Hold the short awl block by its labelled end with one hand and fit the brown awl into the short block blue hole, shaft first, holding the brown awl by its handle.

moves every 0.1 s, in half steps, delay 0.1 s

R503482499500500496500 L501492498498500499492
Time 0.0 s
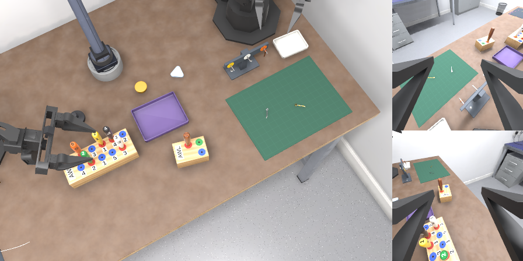C569 R431725325592539497506478403066 L537731397477547415405507530066

R506488500501498498500 L493498491502514505500
R516494502502496501500 L478506481510534513488
R532502502503496503500 L459514461517560522500
R545504500504494506500 L443518442522582526492
R558510505506492507500 L435524425524590526500
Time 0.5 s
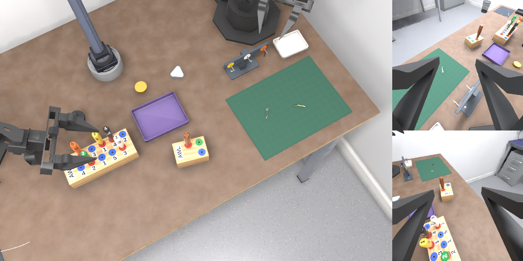C569 R433727325591542499508480402066 L533733395457550425412496548046

R566516513505488508500 L431530413524592522500
R571520517505488508500 L429532406519586516500
R576522521505488508500 L431532402513580510500
R579522524505488508500 L431532402505572504500
R579522524505488508500 L430534404500566500500
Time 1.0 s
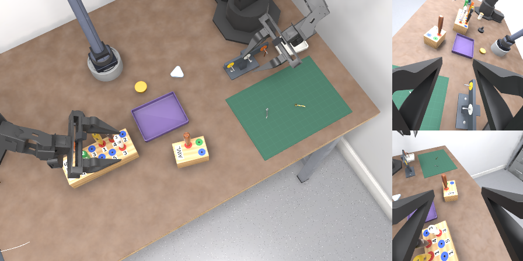C569 R445734327586550507516485402066 L519740379418550472455475586043

R576524519505488508500 L428536403493562497500
R574526514506488507500 L430540400488558498500
R568530513506488507500 L428538397484554496500
R561534513505490508500 L428536397482550497500
R550536509505490508500 L429532402478546496500
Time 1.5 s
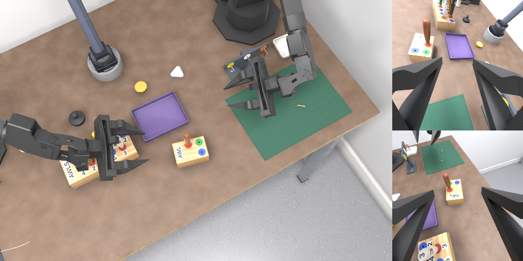C569 R458744329581557516525491404066 L505750360414551504492478597043

R543536506505492510500 L430530404474544496500
R533534504505494510500 L439528410471540497500
R530532501505494508500 L447524415471536497500
R526526499504496506500 L454518426475530499500
R524520499502496505500 L459512435477522500500
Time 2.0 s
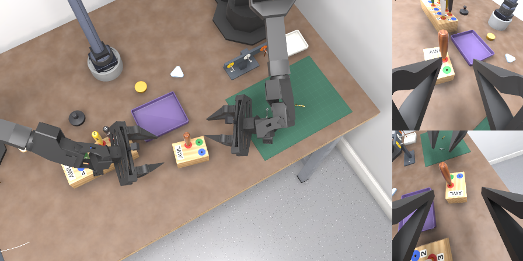C569 R464756331574564522530498405066 L493758343418554520519492598043

R521508495 L468504451481516499500
R517496494 L478494468
hold
hold
R512478496 L496484494
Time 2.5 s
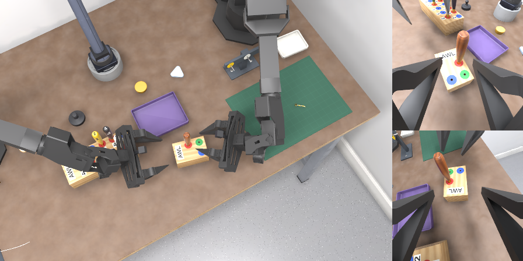C569 R466761331571567524532500405066 L489761336421556523527499596043

R523486507494496493500 L494488498495502502500
R534498517487490495500 L491492501
R547510529482486495500 L486496503
R551516539482484495500 L483500506494502504500
R550522537487486495500 L478502507
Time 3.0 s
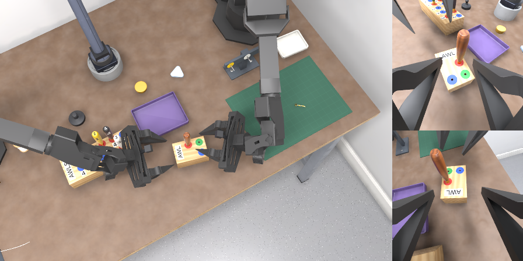C569 R470765332569569523536495407066 L488762337420556522527500596043

R546526526492490493500 L479502505492502503500
R538526513 L479500505
R530520505 L481498504493502502500
R525506503 L481496504
R518492505 L482494502495502502500
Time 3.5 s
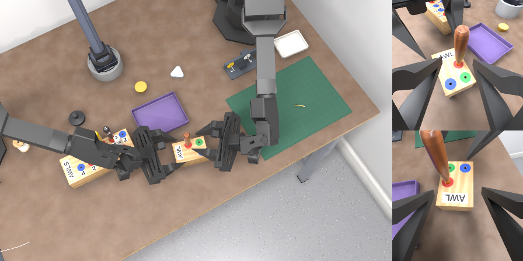C569 R475774336568570524541491409066 L486765338420556522528502596043

R516482504 L484492502
hold
hold
hold
R516476513497498492500
R519480518
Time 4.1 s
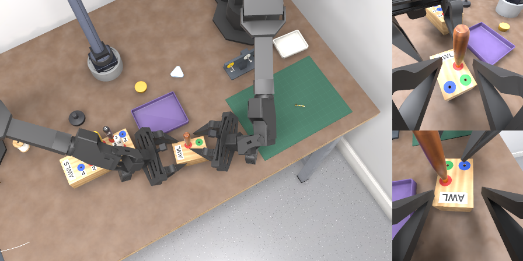C569 R476776336568569524541491409066 L484766338420556522528502596043

R515488523496498494500
R510496523
R509506516
R507514509
R502522505
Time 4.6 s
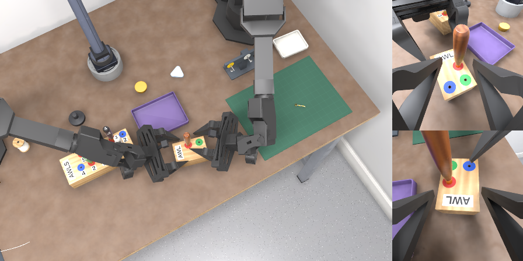C569 R477777338569569523541489410066 L484766338420556522528502596043

R502522505
hold
R505500504 L494486498
hold
hold
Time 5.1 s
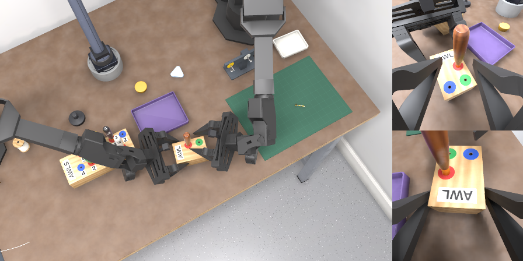C569 R477783338569569523541489410066 L484766338420556522528502596043

hold
R505486504499500497460
R505486504499500497460
R505486504501500498460
R505486504501500498490
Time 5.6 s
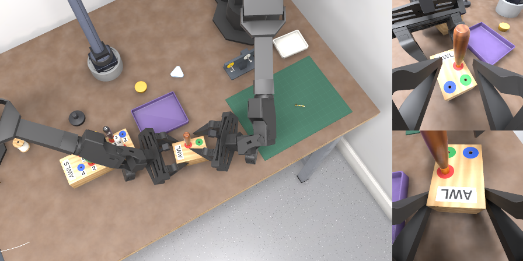C569 R477784338569569522541489409061 L484766338420556522528502596043

R505486504501498498490
R505486504501498496490
hold
hold
hold
R503484503499500497500
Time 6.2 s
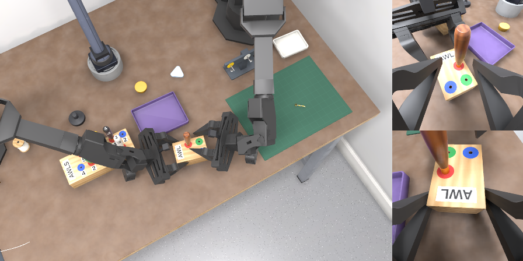C569 R477784338569569523542489410061 L484766338420556522528502596043

hold
hold
L482482502494500504500
L470480506492500503500
L461482511
L456480513492502503500
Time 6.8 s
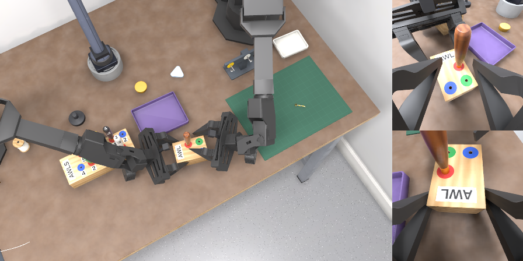C569 R477784338569569523541489410060 L483767339420556522528502596043

L467476509
L480472503
hold
L494468498
hold
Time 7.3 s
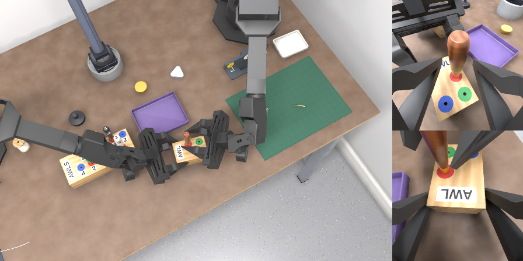C569 R477784338569569523541489410060 L478769341420555523528502596043

hold
L495466496493500502464
hold
hold
hold
hold
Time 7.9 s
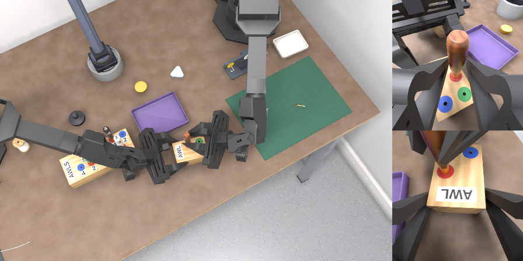C569 R477784338569569523541489410060 L478769341420555523528502596019

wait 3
R506482502 L495456496
R506480500 L495440496496498500500
R508478501500500496500 L494420498
L496402500
L501398498
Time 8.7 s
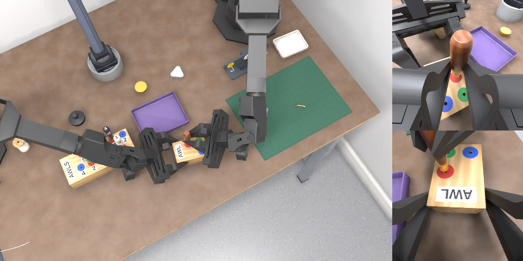C569 R477784338568569523541489410060 L478767341420555522527500596014

L512404492491500501500
L527424480494500500500
L545452468
L554474461496500500500
L550492466496500500500
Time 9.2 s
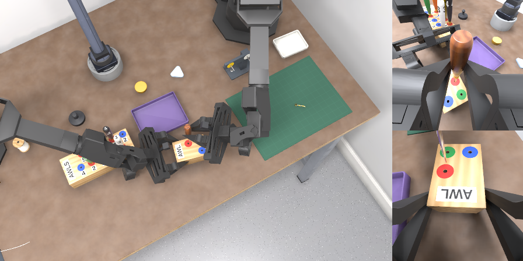C569 R477784339568569523542489410060 L481756340420555523528500596014

L536498473
L522492481
L514486486
L511484489
hold
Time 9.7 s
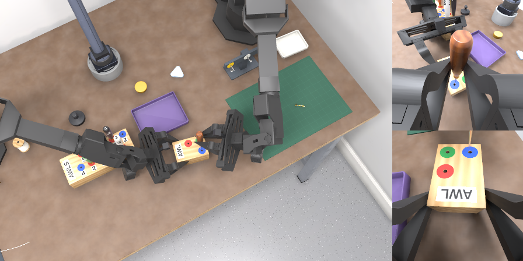C569 R477784339568569523542489410060 L487758336420555524528499596014

L508482490493500502500
hold
hold
hold
L503486493490504503500
L503488493490506503500
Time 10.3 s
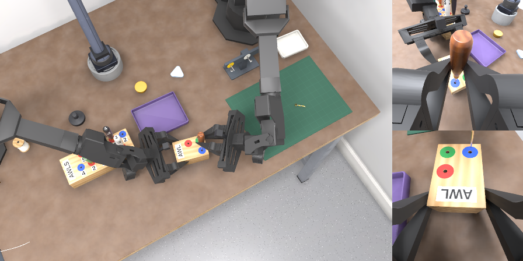C569 R477784339568569523542489410060 L488758336420555524528499596014

L505490493
L505492493
L505498491495502502500
L505504491
L505502491
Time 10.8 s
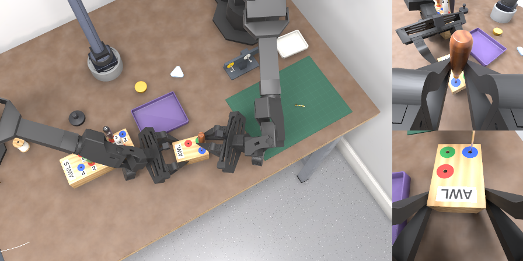C569 R477784339568569523542489410060 L488759336420555525530501595014

hold
L504488491496500500500
hold
hold
L501500496496500500500
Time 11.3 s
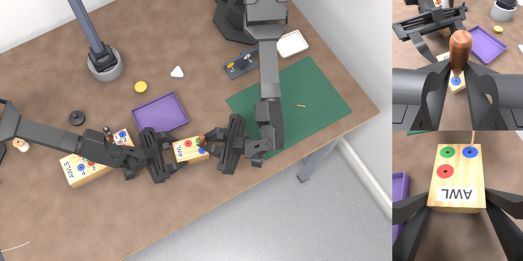C569 R477784339568569523542489410060 L488761336420554526531500595014

L498516499
L498532499
L497538501
L496534499498502499500
L496526499
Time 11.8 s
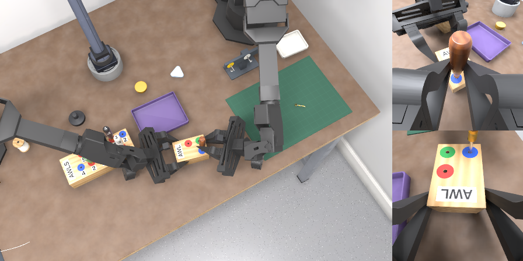C569 R477784339568569523541489410060 L488766336420555526531501595014

L496514499
L498506499
hold
hold
L498500499496502499529
L498494499
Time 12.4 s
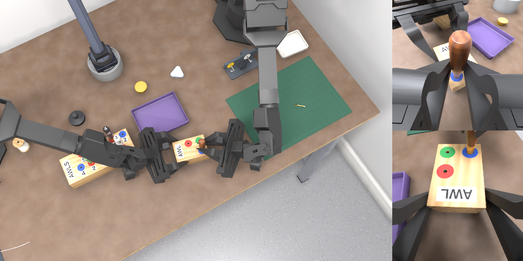C569 R477784339568569523541489410060 L488769336420555526532501595014

L496488499496502500500
R508478497500500496510 L499482497
L518470488497498501500
L543456478498496499500
L571440467
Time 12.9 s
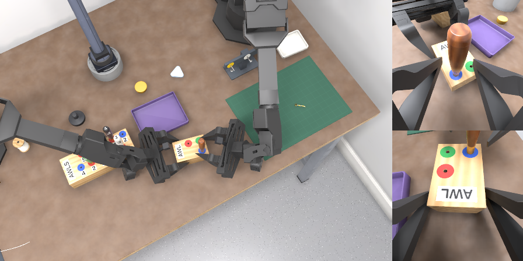C569 R477784339568569523542489410066 L489770336421555527533500595043

R508472495 L590428462498496499523
R510446491500502494500 L592418463
R513414484499502491500 L581412467496498500500
R513382477 L565414476
R513356471 L551422483495500502500
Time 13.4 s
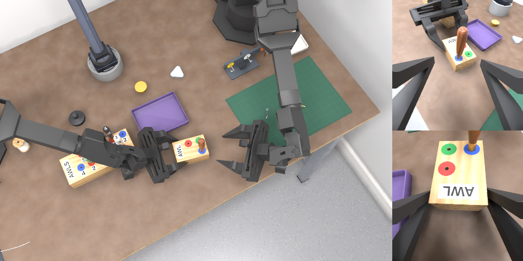C569 R476783339567571524542491410066 L504758330421555526530498595066

R507350464 L534440490494500504500
R499358463
R490370464498502489500
R483382467499502491500
R480392473
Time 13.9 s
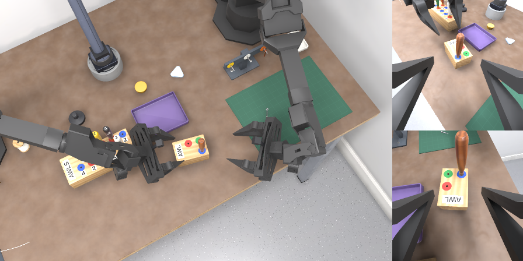C569 R474765334568570523542490410066 L509752329420554526531499595066

R481402478
R486422482
hold
R497452490
hold
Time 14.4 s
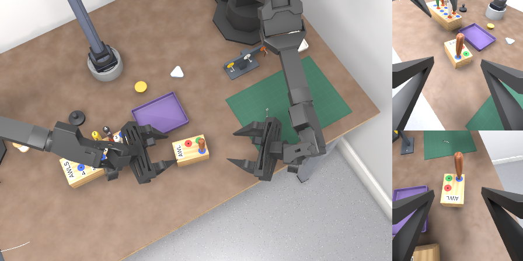C569 R471756331568570523542490410066 L509752329420554526531499595066

hold
hold
hold
hold
hold
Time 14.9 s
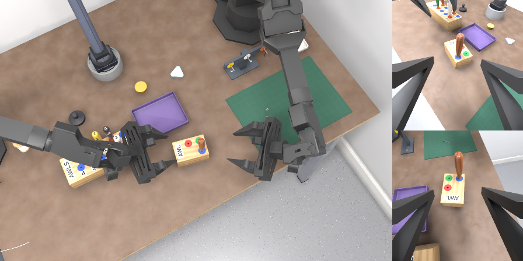C569 R471757331568570523542490410066 L509752329420554526531499595066

hold
hold
hold
hold
hold
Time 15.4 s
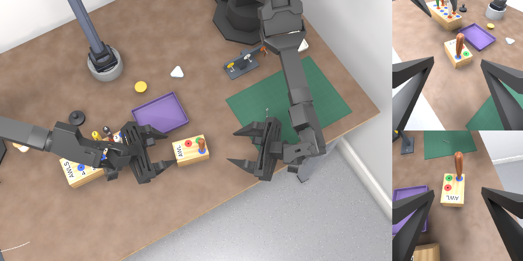C569 R471756331568570523542490410066 L509752329420554526531499595066

done
